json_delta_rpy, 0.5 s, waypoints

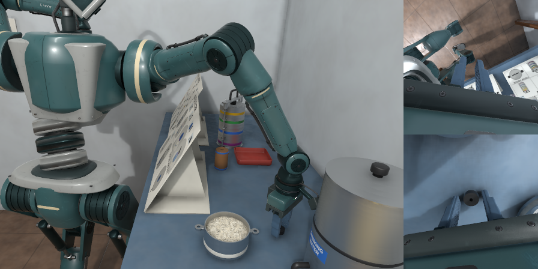R -113 -628 19, 2 -1 -100, -81 59 -2, 40. L 281 110 321, -1 0 -100, 80 -59 -1, 18. Base. Camera -739 -478 521, 92 11 -38, 14 -99 5

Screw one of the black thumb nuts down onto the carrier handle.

{"right": {"position": {"x": -0.7, "y": 0.8, "z": -0.8}, "rotation": {"roll": -0.1, "pitch": 0.1, "yaw": 0.0}, "grip": 0.13}, "left": {"position": {"x": -0.1, "y": 0.2, "z": 0.0}}, "base": {"forward": 0.1, "left": 0.0, "turn_left": 0.0}}
